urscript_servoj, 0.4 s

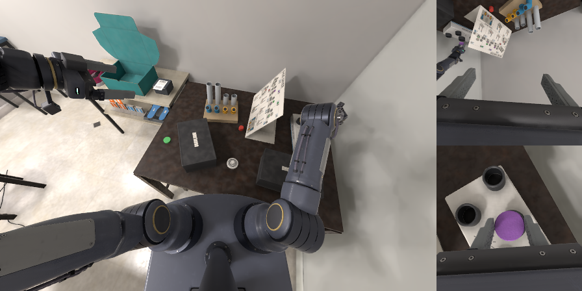R joints 17 69 -56 53 60 32 -33, 615 -625 144, 43 -31 -85, -60 -80 -1, 49. L joints 10 -13 -10 96 33 69 93, 413 280 584, 59 -59 -55, 77 63 15, 110. Torso joints 588. Base. Head 0 59. Camera 41 -1 846, 52 0 -86, 0 -100 0
servoj([0.2914, 1.1981, -0.9756, 0.9316, 1.0489, 0.5589, -0.5677]) # right
rq_move(141) # right
servoj([0.1730, -0.2211, -0.1750, 1.6836, 0.5845, 1.2108, 1.6208]) # left
rq_move(0) # left
set_torso([0.588])
set_base([0.000, 0.000, 0.0000])
set_head([0.0014, 1.0275])

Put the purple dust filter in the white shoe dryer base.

servoj([0.3166, 1.2397, -0.9830, 0.8756, 1.0434, 0.5563, -0.5306]) # right
rq_move(146) # right
